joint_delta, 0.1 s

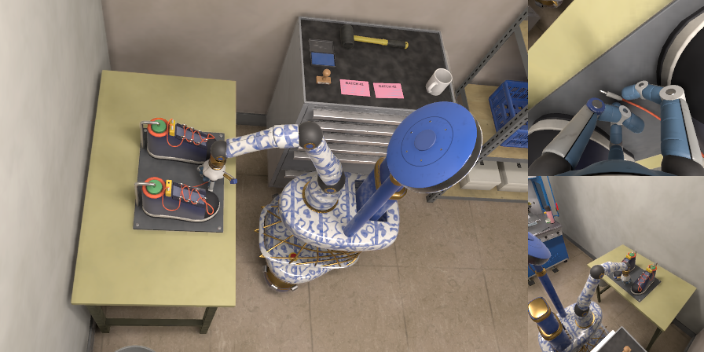R joints 6 23 8 100 -1 53 -26, 534 12 10, 7 4 -100, 88 47 8, 26, tips 0 28 102, 15 9 133, -15 9 133. Torso joints 350. Base. Camera 627 930 1962, -14 -44 -89, -99 -2 17

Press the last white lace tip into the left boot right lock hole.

R500500500500500500500487t500500500i491495500m509495500 B500500500
